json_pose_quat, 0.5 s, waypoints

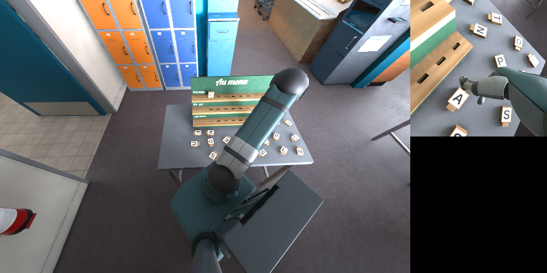R 189 -481 55, 37 47 -80, -50 -62 -60, 0, tips 66 52 108, 21 42 64, 5 42 111. Base. Head -38 58. Camera -5 130 828, 42 -33 -84, -62 -79 0
{"arm": {"position": [0.189, -0.481, 0.055], "rotation": [0.300, -0.895, 0.313, -0.104], "gripper": 0.000, "thumb": [0.066, 0.052, 0.108], "index": [0.021, 0.042, 0.064], "middle": [0.005, 0.042, 0.111]}, "base": [0.000, 0.000, 0.000], "head": [-0.665, 1.005]}

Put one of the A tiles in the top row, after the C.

{"arm": {"position": [0.213, -0.456, 0.045], "rotation": [0.301, -0.896, 0.309, -0.103], "thumb": [0.067, 0.050, 0.108], "index": [0.021, 0.042, 0.065], "middle": [0.005, 0.042, 0.112]}, "head": [-0.666, 1.005]}
